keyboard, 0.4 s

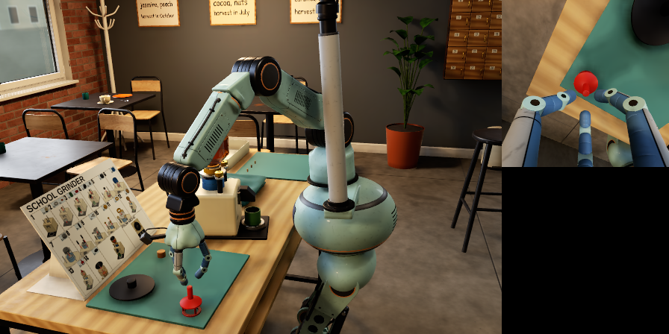R -176 621 994, 1 100 -1, 25 0 97, 32, tips 0 -24 147, 21 12 146, -21 12 147. Base. Camera 738, -1 33 94, 100 3 0

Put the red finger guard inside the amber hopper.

> f28
